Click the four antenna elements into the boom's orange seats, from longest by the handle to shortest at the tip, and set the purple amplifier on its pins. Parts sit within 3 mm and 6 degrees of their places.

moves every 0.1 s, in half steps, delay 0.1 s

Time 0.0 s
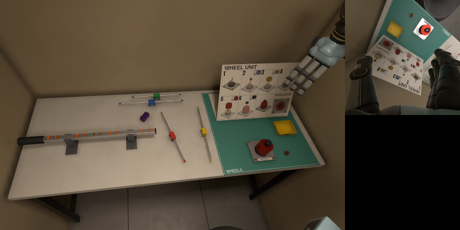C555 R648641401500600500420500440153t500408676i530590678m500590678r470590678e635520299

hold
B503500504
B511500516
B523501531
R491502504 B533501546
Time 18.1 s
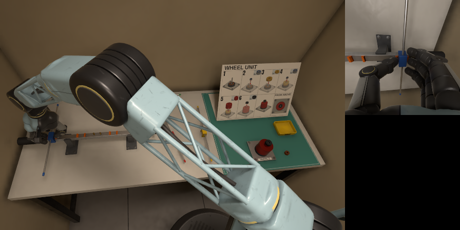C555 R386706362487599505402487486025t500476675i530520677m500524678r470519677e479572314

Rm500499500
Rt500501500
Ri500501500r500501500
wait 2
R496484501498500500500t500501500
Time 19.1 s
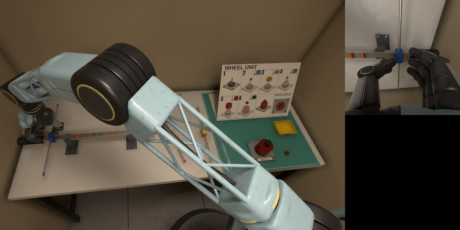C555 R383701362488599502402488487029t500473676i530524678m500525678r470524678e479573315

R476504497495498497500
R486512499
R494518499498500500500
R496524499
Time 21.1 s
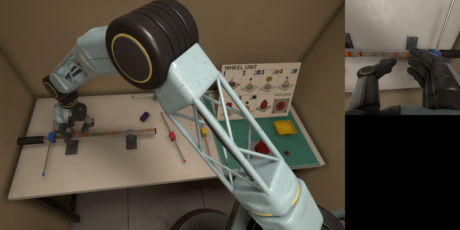C555 R418699366489599499401489487029t500473676i530525678m500525678r470525678e496555321

R613500515
R613500515
R613500515
R613500515
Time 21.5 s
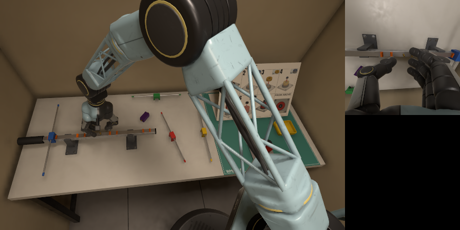C555 R442699369489599499401489487029t500472676i530525678m500525678r470525678e509545325

R613498515
R613498515
R613500515
R613500515
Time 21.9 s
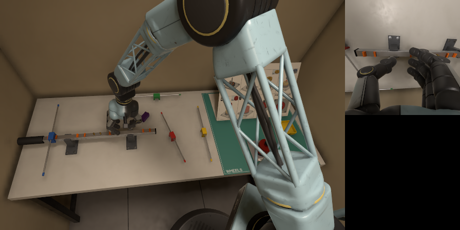C555 R466699372489599498401489487029t500472676i530525678m500525678r470525678e523538328

R613500515
R613500515500502500500
R613500515
R613500515
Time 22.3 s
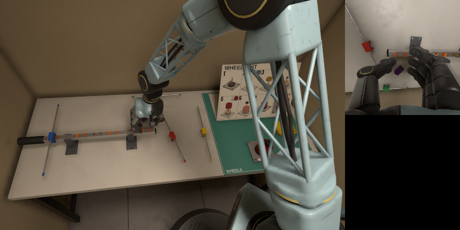C555 R490699375489599499401489488029t500472676i530525678m500525678r470525678e537533332

R613500515
R613500515
R613500515e562488507
R613502515e560490506
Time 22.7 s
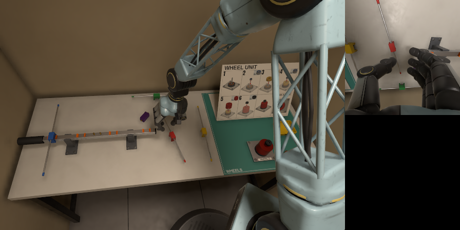C555 R514699379489599499401489488029t500472676i530525678m500525678r470525678e553530334

R613504515e566494507
R611514515e568504516
R607528514e565514523
R602546513e560528537
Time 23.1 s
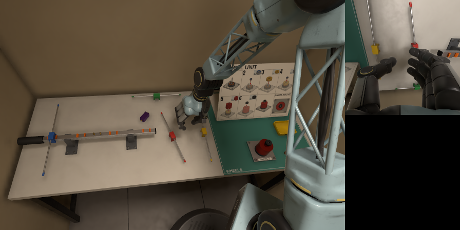C555 R538701382489599498401489488029t500472676i530525678m500525678r470525678e567529336

R591558513e554538544
R573554511e543536539
R554542507e528530530
R530526502e515518517
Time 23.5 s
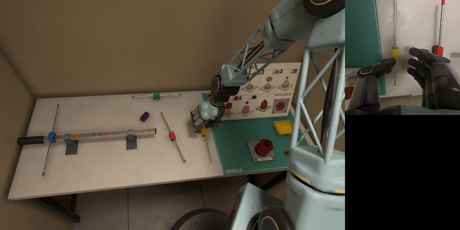C555 R556712384489599498401489488029t500472676i530525678m500525678r470525678e580536345

R514514501e507508507
Re500502502
R502500500
hold
hold
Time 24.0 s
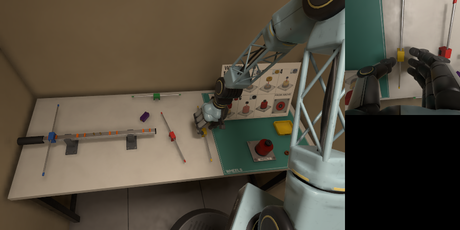C555 R559715384489599498401489488029t500472676i530525678m500525678r470525678e582538347

hold
R502518500
R504534501502500498500
R504540501
R500532498
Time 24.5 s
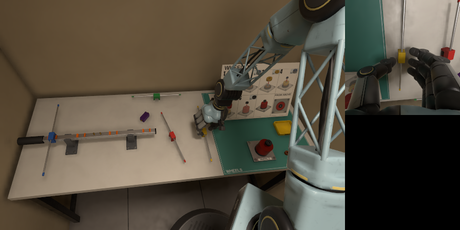C555 R559718385490599499401490488029t500472676i530525678m500525678r470525678e582541350

R500518500
R500506500
hold
Rt500502500i500498500m500498500r500498500
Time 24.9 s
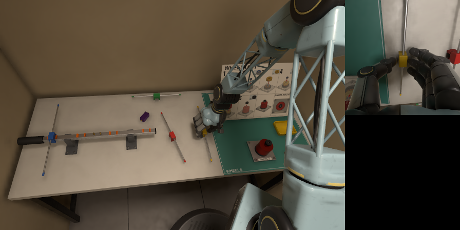C555 R559723385490600499401490488029t500472676i530525678m500525678r470525678e581544353

Rt500505500i500495500m500495500r500495500
hold
Rt500505500i500495500m500495500r500495500
Rt500502500i500499500m500499500r500499500
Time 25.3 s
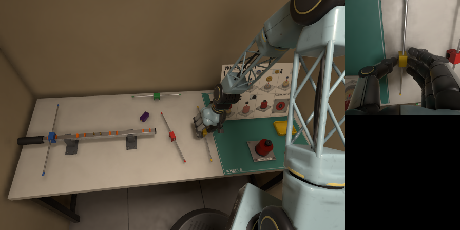C555 R559723385490600499401490488023t500476676i530522678m500521678r470522678e581544353

Rt500508497i500496498m500496498r500496498
R500496500t500514494i500493497m500492497r500493497
R500478500t500515494m500491497
R500462500i500494499m500489497r500494499
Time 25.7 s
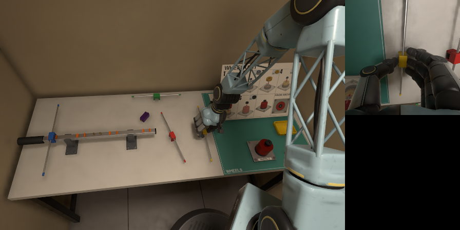C555 R559722385490600499401490488018t500480675i530517677m500521678r470517677e581544353

R500470498t500510497m500487496
Rm500485496
Rt500508497
Rt500507498i500499500m500490497r500499500
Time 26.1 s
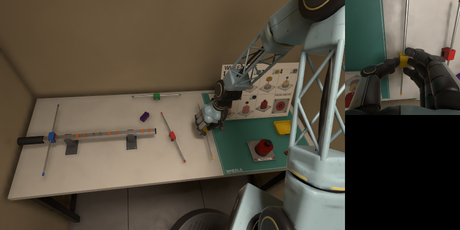C555 R559717384490600499401490488017t500482674i530513676m500522679r470513676e581540349

R498494500t500504499i500501500m500492497r500502500
R492468498t500502500i500502501m500493498r500503501
R482444498t500501500m500494498
R452438496t500501500i500503501r500503501
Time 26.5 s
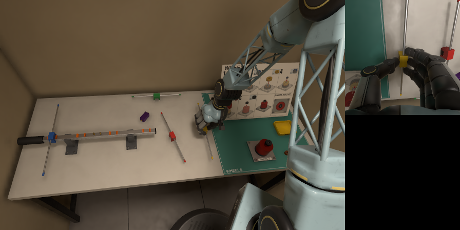C555 R559715385490599499401490488018t500481675i530514676m500522679r470514676e581538347

R419448496t500500499
R398466497t500500499i500503501m500495499
R393476494498500500500
R393482494t500503499i500501500m500495498
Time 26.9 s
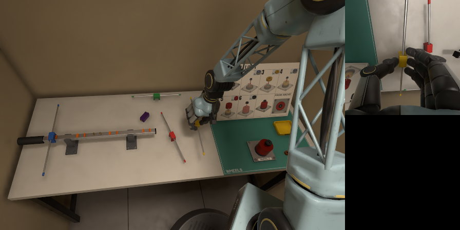C555 R544704384490600499401490488019t500479676i530517677m500521679r470517677e572531339

R393482494t500507498i500498499m500494498r500499500
R393482494t500508498i500497499m500493498r500498500
R393484492t500509497i500497499m500493497r500497499
R393486494t500507498m500492497
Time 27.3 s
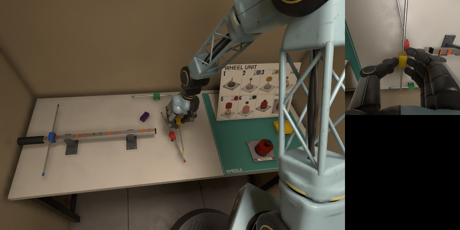C555 R521700383490600499401490488018t500479675i530516677m500520679r470516677e557530336

R393488494t500505499m500492498r500499500
R393488494t500504499m500493498
R393488494t500503499i500501500r500501500
R393492494t500502500i500501501r500501501
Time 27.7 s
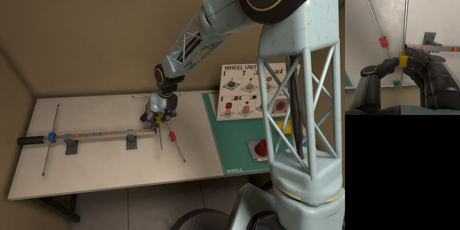C555 R499697382490600499401490488018t500480675i530514677m500521679r470514677e544532333

R391494494t500501500i500502501m500494498r500502501
R393496492500500500500
R393496492t500501499i500502500m500496498r500502500
R393498494m500496499
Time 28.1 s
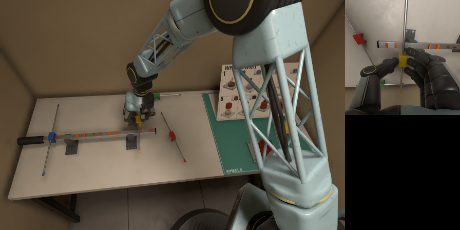C555 R476696380491600499401491488019t500479676i530516677m500521679r470516678e531536331

R391498496
R391500494t500503499
R393500492t500506499i500498500m500494499r500498500
R395502495t500507498m500493498
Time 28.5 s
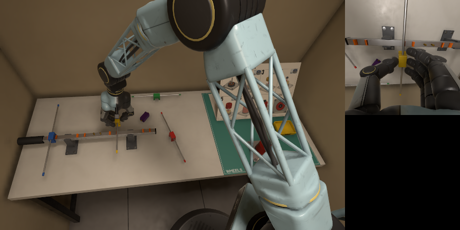C555 R452696379491600498401491488019t500478676i530517677m500520678r470517678e518542329

R397504495
R415510497m500493498
R442514496500502500500t500503499m500494498
R468512497t500502499i500501500m500495498r500501500
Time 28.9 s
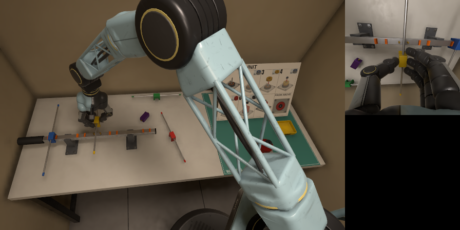C555 R431697378491600499401491488018t500480676i530516677m500520679r470516677e506551328

R484506499e483510492
R494502499t500501500e491502494
R498500500m500496499
hold
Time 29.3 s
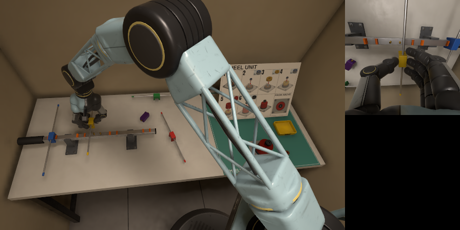C555 R426699378491600498401491488019t500479676i530516677m500520679r470516678e502554327

hold
hold
R485500483502498502500r500501500
R470502465501498504500i500501500
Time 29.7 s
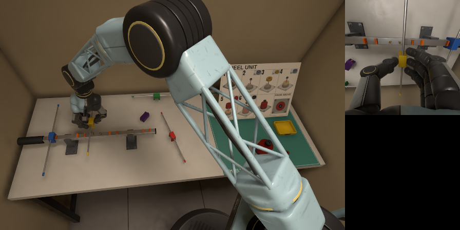C555 R426699378491600499401491488019t500478676i530516677m500520679r470516678e502554327

R461502453m500497499
R461504453499500504500
R468510465499500504500
R479520475499498504500m500496499
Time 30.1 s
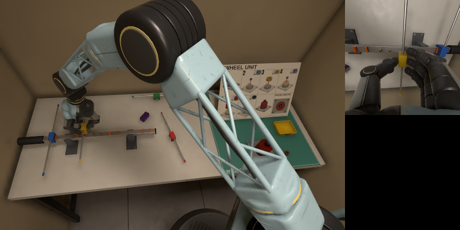C555 R419699370489599499401489488019t500478676i530517677m500520679r470517678e499554323

R487526485t500503499
R495530495t500502499m500497499
R500520500t500501500m500499500
Rt500499500m500501500
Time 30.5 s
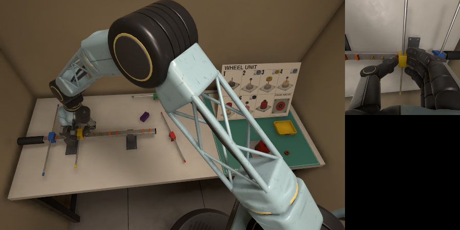C555 R416705366487599498402487487019t500478676i530517677m500520679r470517678e496557323

Ri500501500r500501500
Rt500498500i500502500m500501500r500502500
Rm500501500
Rt500496500i500504500m500503500r500504500
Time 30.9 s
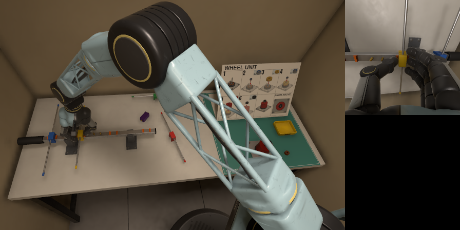C555 R416706366487599498402487487022t500477676i530518677m500522679r470518678e496557324

Rt500495500i500504500m500504500r500505500
Rt500496500r500504500
Ri500503500r500503500
Rt500500499m500500499
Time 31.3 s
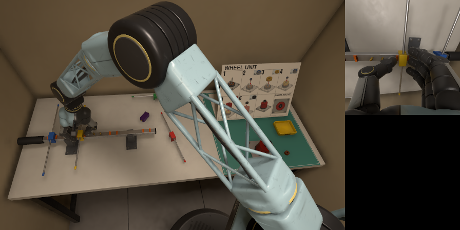C555 R416706366487599498402487487029t500473677i530522677m500525679r470522678e496557324

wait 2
Ri500501501
hold
R500496500
R496486499500500498500
R492476498
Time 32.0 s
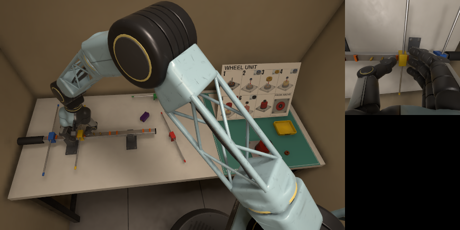C555 R416705366487599498402487487029t500473676i530525678m500525678r470524678e496557324

R482474496500500498500
R473482494500500498500
R471494494501500496500
R474504497
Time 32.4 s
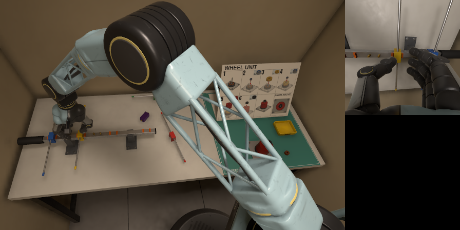C555 R411700365489599499402488487029t500473676i530525678m500525678r470524678e495556321

R486510499
R496518501
R498522500
R496526499
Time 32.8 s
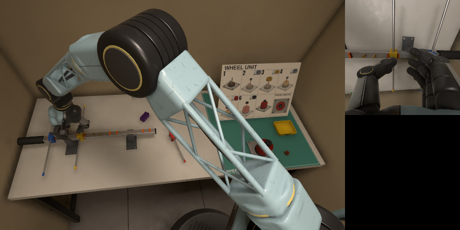C555 R409702365490599499401490487028t500474675i530525678m500525678r470524678e492559321

R496526499t500499502
hold
hold
R498508500t500498503
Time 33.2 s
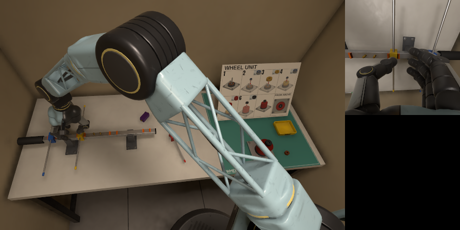C555 R409702365491600499401491487028t500474674i530525678m500525678r470524678e491560320

R504494501r500501501
R530486504t500498502r500501500
R560482506499498504500t500498501
R586484509500496502500t500500499
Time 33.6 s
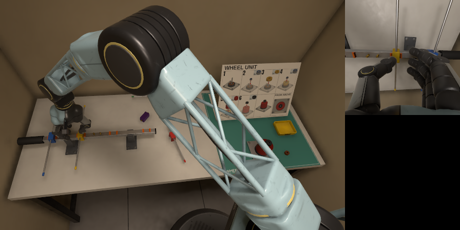C555 R413700366490600499401490487030t500472677i530525678m500525678r470525678e493557320

R602494511500494500500
R608498512500492500500
R610498512500492500500
R609498514498492500500
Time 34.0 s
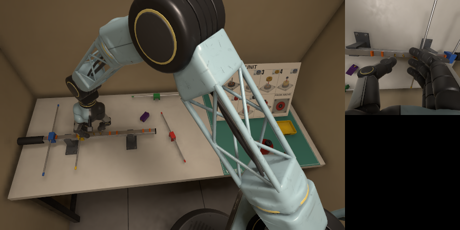C555 R434699368489599499402489482029t500473676i530525678m500525678r470525678e505547324

R608500512498492500500
R608500512498492498500
R610500512500494498500
R607500514500494500500
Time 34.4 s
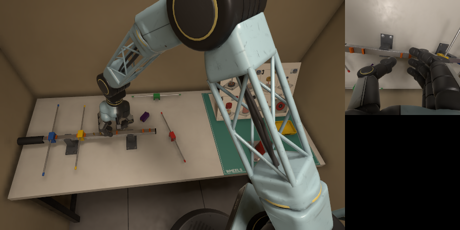C555 R458699370490599498403490476029t500473676i530525678m500525678r470525678e519540328

R607500514498492500500
R610500512498492498500
R608500512500494498500
R608500512500494500500
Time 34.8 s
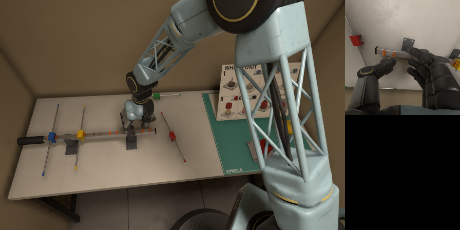C555 R481699373490599498405489471029t500473676i530525678m500525678r470525678e533535332

R609500514498492500500
R609504514498492500500
R604512511500494498500
R594536509500494498500
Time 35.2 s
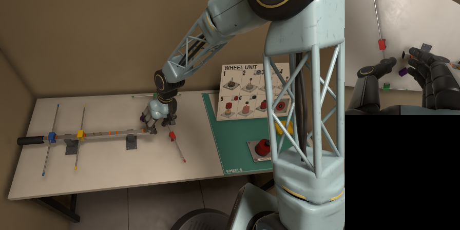C555 R504700376490599497407489466029t500473676i530525678m500525678r470525678e549531335

R580558510500492500500
R553566509
R528554504500496498500
R511534498
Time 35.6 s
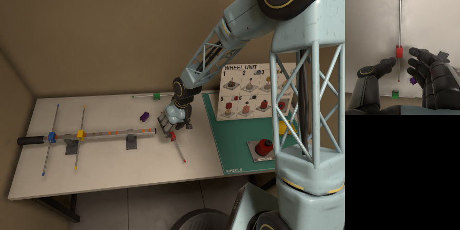C555 R518711378490599496408489462029t500473676i530525678m500525678r470525678e557536343

R504518499
R504506501500500500500
hold
hold
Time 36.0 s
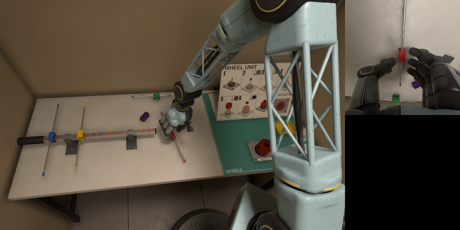C555 R520715377490599496408490461029t500473676i530525678m500525678r470525678e556540346

hold
hold
R498518500
R496536499
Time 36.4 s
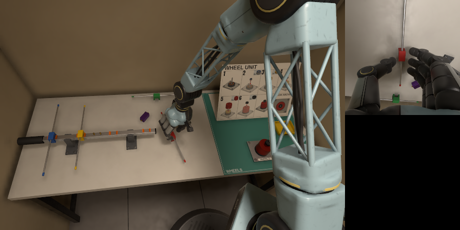C555 R519715377491599496408490461029t500473676i530525678m500525678r470525678e556540346

R496544501
R500534502
R502518500
hold
